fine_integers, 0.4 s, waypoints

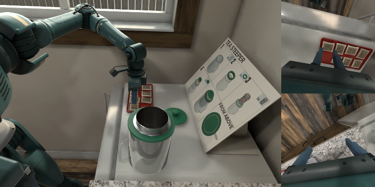R 371 -190 250, 0 0 -100, 0 100 0, 110. L 373 402 57, 0 -1 -100, -26 97 -1, 32. Base. Camera 570 -236 592, -21 77 -61, 96 29 4
37054,-19038,24976,-2,-31416,-9,11000,37282,40195,5748,4104,-31079,217,3153,0,0,0

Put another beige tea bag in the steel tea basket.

37044,-19036,24979,0,-31417,-3,11000,37342,40025,1915,4124,-31099,200,3153,-15,-12,3
